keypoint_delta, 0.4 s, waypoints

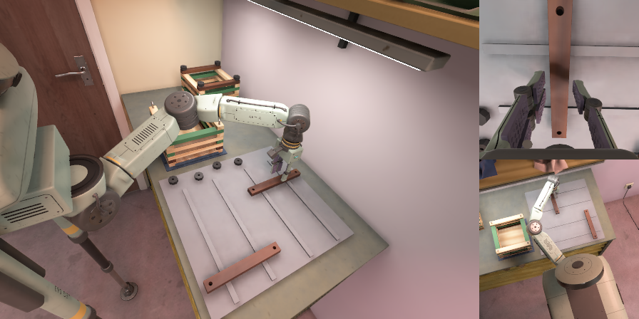R 215 603 572, 0 100 1, 50 1 -87, 38. Base. Camera 674, 7 69 72, 100 -10 0

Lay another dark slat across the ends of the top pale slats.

R500541501 B500500500
